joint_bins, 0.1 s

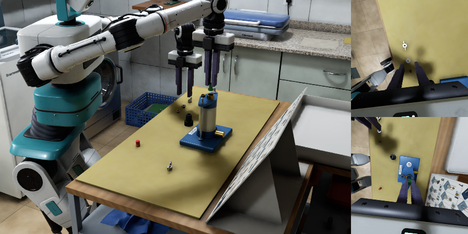R joints 113 3 -98 43 -69 102 -30, 570 -56 230, 0 0 -100, 94 -33 0, 10. L joints 98 47 -94 106 -84 90 -50, 445 208 79, 0 0 -100, 94 -33 0, 36. Torso joints 321. Base. Camera 660 -1371 713, -14 89 -42, 99 16 1

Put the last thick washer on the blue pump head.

128 128 128 128 128 128 128 0 128 128 128 128 128 128 128 72 128 128 128 129
